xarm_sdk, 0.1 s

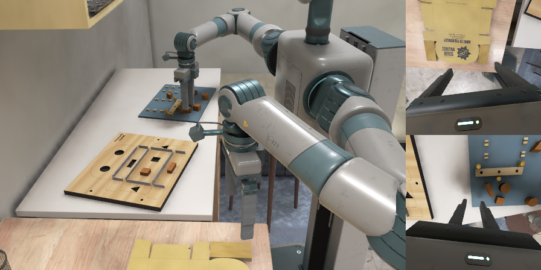R 366 -450 81, 0 0 -100, -56 -83 0, 41. L 355 364 207, 0 0 -100, 0 -100 0, 128. Base. Camera 516 980 761, -12 -86 -50, -99 16 -3
right.set_servo_cartesian([366.4, -450.4, 81.0, -179.8, -0.1, -34.2])
right.set_gripper_position(270)
left.set_servo_cartesian([354.6, 364.1, 207.3, 179.8, 0.0, 0.1])
left.set_gripper_position(850)
base.move(0.0, 0.0, 0.0)

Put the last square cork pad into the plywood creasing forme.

right.set_servo_cartesian([339.9, -500.2, 79.2, -179.8, 0.0, -35.1])
left.set_servo_cartesian([354.5, 364.0, 207.3, 179.9, 0.0, 0.1])
base.move(-0.1, 0.0, 0.0)
